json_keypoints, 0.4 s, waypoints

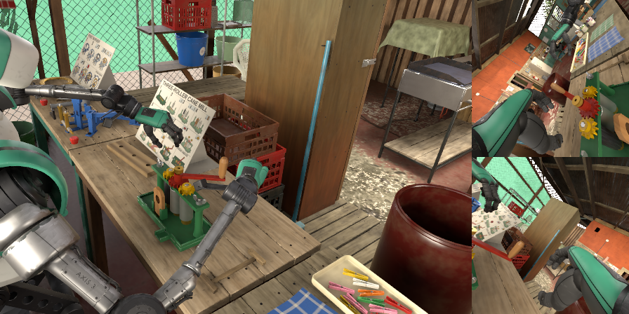R 597 -178 255, 47 39 -79, 61 51 61, 52, tips 15 13 124, 23 80 125, 7 80 125, -10 40 66, -21 39 60. L 522 134 254, 43 -11 -90, -53 77 -35, 52, tips 15 -13 124, 23 -80 125, 6 -81 125, -10 -40 66, -21 -39 59. Base. Camera -6 -839 840, 56 67 -49, 79 -61 8
{"right": {"points": [541.3, -224.6, 350.4, 575.5, -196.2, 233.3, 619.3, -159.6, 277.0], "thumb": [14.8, 13.0, 124.1], "index": [23.5, 79.8, 125.1], "middle": [6.7, 80.0, 124.8], "ring": [-10.0, 39.9, 65.9], "little": [-21.1, 39.4, 59.7]}, "left": {"points": [470.0, 147.1, 361.0, 502.6, 161.4, 240.9, 540.7, 105.7, 266.2], "thumb": [15.3, -13.1, 124.1], "index": [23.4, -79.9, 124.7], "middle": [6.1, -80.6, 124.8], "ring": [-10.3, -39.9, 66.1], "little": [-21.4, -39.2, 59.5]}, "base": [0.0, 0.0, 0.000]}

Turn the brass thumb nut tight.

{"right": {"points": [541.6, -224.9, 350.1, 575.7, -196.5, 233.0, 619.4, -159.9, 276.6], "thumb": [14.9, 13.1, 124.1], "index": [23.5, 79.9, 125.1], "middle": [6.7, 80.1, 124.7], "ring": [-10.0, 40.0, 65.4], "little": [-21.6, 39.5, 59.0]}, "left": {"points": [462.4, 226.4, 350.7, 503.3, 222.8, 232.2, 556.4, 196.2, 273.5], "thumb": [15.4, -13.8, 124.1], "index": [23.4, -80.0, 124.7], "ring": [-10.4, -40.0, 65.3], "little": [-21.1, -39.1, 59.0]}}
